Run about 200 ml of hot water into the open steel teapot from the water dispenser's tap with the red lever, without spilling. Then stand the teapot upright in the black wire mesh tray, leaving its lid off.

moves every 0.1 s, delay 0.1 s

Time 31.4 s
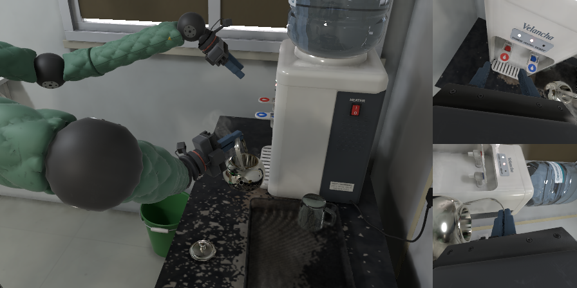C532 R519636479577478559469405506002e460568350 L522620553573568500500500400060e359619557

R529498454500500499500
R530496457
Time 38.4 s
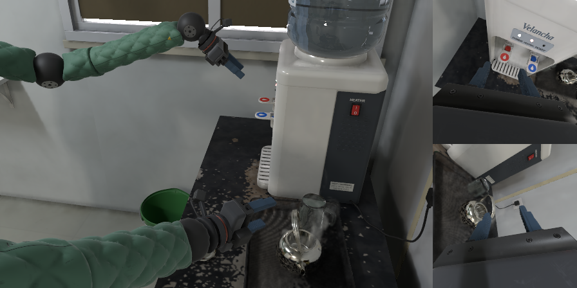C532 R530650418578519559527404495061e432565298 L522620553573568500500500400060e359619557

done
